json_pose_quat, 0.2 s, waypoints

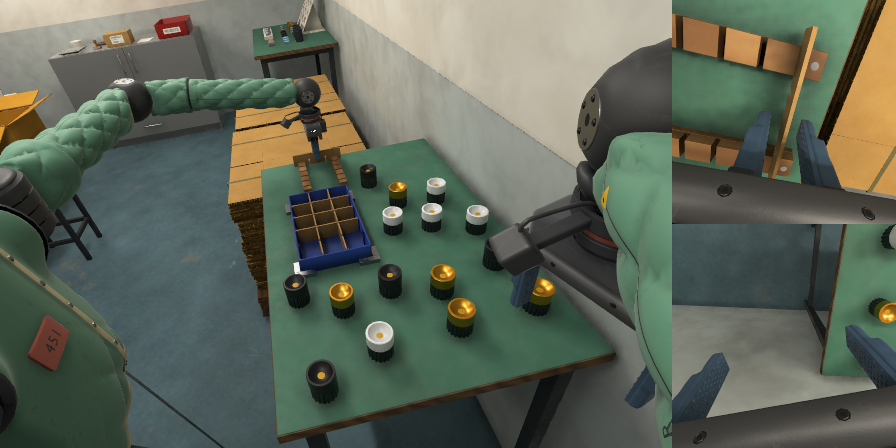R 654 -378 319, 0 0 -100, 0 100 0, 110. L 793 627 41, 0 0 -100, 27 96 0, 26. Base. Camera 396 -490 638, 29 74 -61, 89 -44 -12
{"right": {"position": [0.654, -0.378, 0.319], "rotation": [0.001, 0.000, -1.000, 0.001], "gripper": 0.110}, "left": {"position": [0.793, 0.627, 0.041], "rotation": [0.001, -0.135, -0.991, 0.002], "gripper": 0.026}, "base": [0.000, 0.000, 0.000]}

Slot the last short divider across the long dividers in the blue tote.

{"left": {"rotation": [0.006, -0.134, -0.991, 0.000], "gripper": 0.000}, "base": [0.000, 0.000, 0.001]}
